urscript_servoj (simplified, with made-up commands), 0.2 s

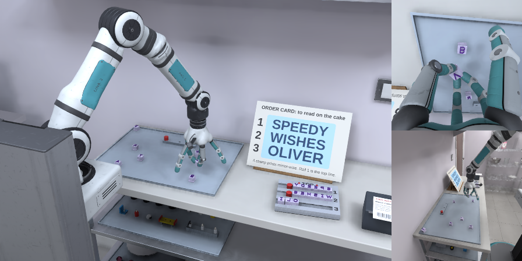R joints 26 32 110 1 38 -67, 510 -218 68, 0 1 -100, 76 65 0, 18, tips 0 -16 146, 92 -30 144, 9 14 146, -10 15 146, -91 -30 145. Torso joints 750. Base. Camera -716 -707 860, 83 34 -45, 37 -93 -2
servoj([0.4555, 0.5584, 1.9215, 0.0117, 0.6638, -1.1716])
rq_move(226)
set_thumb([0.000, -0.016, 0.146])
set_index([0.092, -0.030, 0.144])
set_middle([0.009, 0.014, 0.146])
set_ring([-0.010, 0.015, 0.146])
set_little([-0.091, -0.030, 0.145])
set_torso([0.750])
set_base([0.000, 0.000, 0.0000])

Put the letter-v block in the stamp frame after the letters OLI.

servoj([0.5763, 0.5918, 1.8643, -0.0030, 0.6884, -1.1849])
rq_move(249)
set_thumb([0.000, -0.003, 0.138])
set_index([0.090, -0.029, 0.145])
set_middle([0.004, 0.003, 0.140])
set_ring([-0.006, 0.005, 0.141])
set_base([0.000, 0.000, -0.0007])
